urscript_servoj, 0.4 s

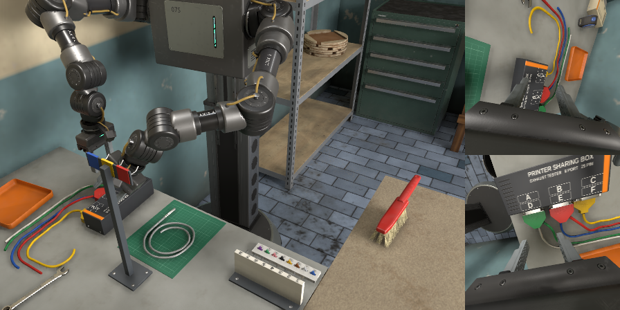R joints 106 6 -135 96 -46 12 91, 526 -118 117, 0 0 -100, 100 -7 0, 57. L joints 70 17 -76 72 -53 -5 -45, 639 -2 124, 22 -61 -76, -5 -79 62, 56. Torso joints 824. Base. Camera 1272 729 839, -74 -39 -56, -45 89 -2
servoj([1.8469, 0.1122, -2.3493, 1.6669, -0.8092, 0.2098, 1.5951]) # right
rq_move(124) # right
servoj([1.2144, 0.3026, -1.3322, 1.2651, -0.9175, -0.0853, -0.7784]) # left
rq_move(125) # left
set_torso([0.824])
set_base([0.000, 0.000, 0.0000])

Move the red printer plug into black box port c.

servoj([1.8022, 0.1112, -2.3100, 1.5867, -0.8574, 0.2209, 1.5377]) # right
servoj([1.1807, 0.2883, -1.3506, 1.2226, -0.8762, -0.0816, -0.8215]) # left
set_base([0.000, 0.000, -0.0003])
